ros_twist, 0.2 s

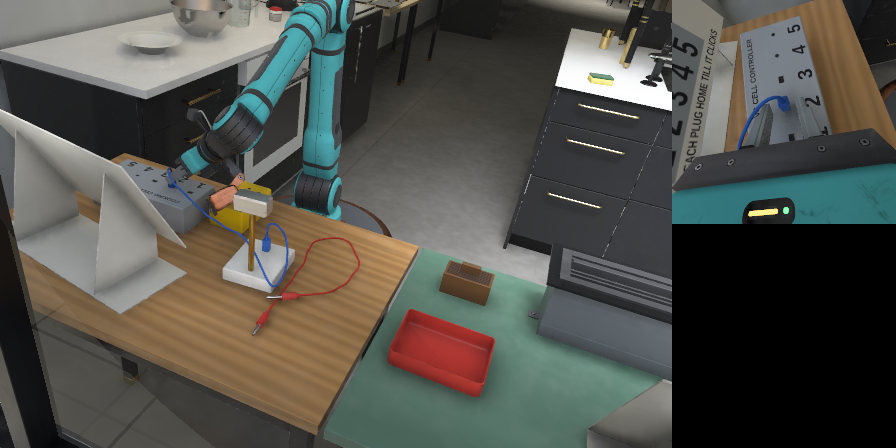R 570 -295 106, -22 -68 -70, -95 31 0, 34. Base. Camera 1673 103 713, -85 -2 -52, -8 99 11

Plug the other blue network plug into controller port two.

twist: {linear: {x: 0.004, y: 0.056, z: 0.160}, angular: {x: 0.29, y: -0.09, z: -0.24}}
gripper: {position: 0.034}
cmd_vel: {linear: {x: 0.000, y: 0.000}, angular: {z: 0.00}}
